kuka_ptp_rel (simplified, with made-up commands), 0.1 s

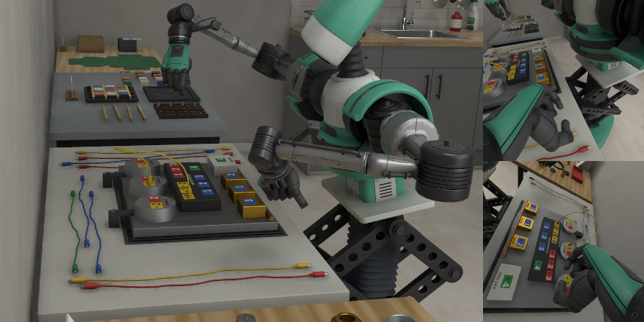R joints 114 84 -78 101 119 -100 -42, 406 -368 265, -14 -16 -98, 35 91 -20, 12, tips 17 28 106, 18 66 108, 6 44 74, -10 40 66, -21 39 60. L joints 83 89 -72 126 138 -89 -43, 260 240 153, -53 -1 -85, 1 100 -1, 12, tips 17 -28 107, 17 -66 108, 7 -44 74, -10 -40 66, -21 -39 60. Torso joints 196. Base. Camera 754 1621 680, -24 -93 -29, -97 24 4

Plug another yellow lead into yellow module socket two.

R: PTP_REL {A1 0.17, A2 -0.49, A3 0.10, A4 0.41, A5 -0.11, A6 0.04, A7 0.87}
R: GRIP(11.8)
L: PTP_REL {A1 -0.20, A2 0.45, A3 -0.19, A4 -0.48, A5 0.13, A6 -0.32, A7 -1.00}
L: GRIP(11.6)
SET_base({forward -0.2, left -0.9, turn_left -0.01})
